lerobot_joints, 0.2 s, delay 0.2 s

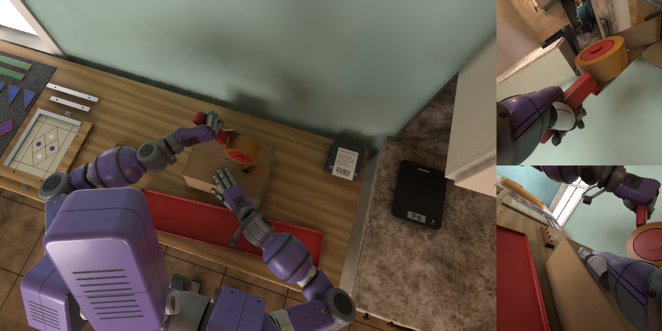R joints 51 52 -59 129 30 -43 26, 409 -45 108, 22 22 -95, 63 71 31, 27, tips 55 104 74, 27 140 100, 5 152 103, -18 145 97. L joints 70 46 -55 118 -5 -23 -7, 589 58 358, 100 -5 -5, 3 96 -28, 0, tips 37 -75 94, 20 -44 112, 6 -32 75, -8 -23 75. Torso joints 478. Base. Camera 159 -184 1219, 33 10 -94, 31 -95 1
{"right_j1.pos": 51.4, "right_j2.pos": 52.3, "right_j3.pos": -59.4, "right_j4.pos": 128.9, "right_j5.pos": 30.5, "right_j6.pos": -43.0, "right_j7.pos": 25.7, "right_grip.pos": 28, "right_thumb_x.pos": 55.1, "right_thumb_y.pos": 104.2, "right_thumb_z.pos": 74.3, "right_index_x.pos": 26.7, "right_index_y.pos": 140.4, "right_index_z.pos": 99.9, "right_middle_x.pos": 4.9, "right_middle_y.pos": 152.1, "right_middle_z.pos": 103.3, "right_ring_x.pos": -17.6, "right_ring_y.pos": 144.6, "right_ring_z.pos": 97.3, "left_j1.pos": 69.8, "left_j2.pos": 46.4, "left_j3.pos": -54.9, "left_j4.pos": 118.0, "left_j5.pos": -5.1, "left_j6.pos": -22.9, "left_j7.pos": -6.7, "left_grip.pos": 0, "left_thumb_x.pos": 37.0, "left_thumb_y.pos": -74.6, "left_thumb_z.pos": 94.0, "left_index_x.pos": 20.2, "left_index_y.pos": -43.9, "left_index_z.pos": 112.4, "left_middle_x.pos": 5.9, "left_middle_y.pos": -31.6, "left_middle_z.pos": 74.6, "left_ring_x.pos": -7.6, "left_ring_y.pos": -22.7, "left_ring_z.pos": 74.8, "t1.pos": 477.6, "forward.pos": 0.0, "left.pos": 0.0, "turn_left.pos": 0.0}

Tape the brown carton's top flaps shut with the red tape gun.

{"right_j1.pos": 53.0, "right_j2.pos": 59.4, "right_j3.pos": -61.9, "right_j4.pos": 129.9, "right_j5.pos": 39.7, "right_j6.pos": -35.4, "right_j7.pos": 19.1, "right_grip.pos": 30, "right_thumb_x.pos": 54.4, "right_thumb_y.pos": 104.3, "right_thumb_z.pos": 74.3, "right_index_x.pos": 27.0, "right_index_y.pos": 143.1, "right_index_z.pos": 97.6, "right_middle_x.pos": 4.7, "right_middle_y.pos": 152.5, "right_middle_z.pos": 102.8, "right_ring_x.pos": -17.6, "right_ring_y.pos": 144.6, "right_ring_z.pos": 97.4, "left_j1.pos": 62.9, "left_j2.pos": 56.4, "left_j3.pos": -47.7, "left_j4.pos": 116.4, "left_j5.pos": -4.7, "left_j6.pos": -10.9, "left_j7.pos": -2.9, "left_grip.pos": 0, "left_thumb_x.pos": 38.6, "left_thumb_y.pos": -90.3, "left_thumb_z.pos": 72.5, "left_index_x.pos": 19.9, "left_index_y.pos": -36.4, "left_index_z.pos": 108.4, "left_middle_x.pos": 5.2, "left_middle_y.pos": -33.1, "left_middle_z.pos": 69.4, "left_ring_x.pos": -7.8, "left_ring_y.pos": -22.8, "left_ring_z.pos": 73.6, "t1.pos": 478.2, "forward.pos": 0.0, "left.pos": 0.0, "turn_left.pos": 0.0}
